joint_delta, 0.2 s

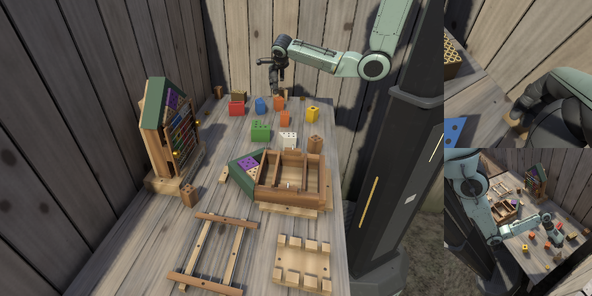R joints -34 -4 107 -32 -85 57, 485 151 106, -3 -3 -100, 90 -44 -1, 43, tips 19 25 149, 30 87 150, 8 87 150, -13 48 80. Torso joints 831. Base. Camera -517 806 637, 76 -26 -59, -39 -92 -10

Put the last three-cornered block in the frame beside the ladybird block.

R573519470499524515501t500500500i500500500m500499500r500500499 B500500500
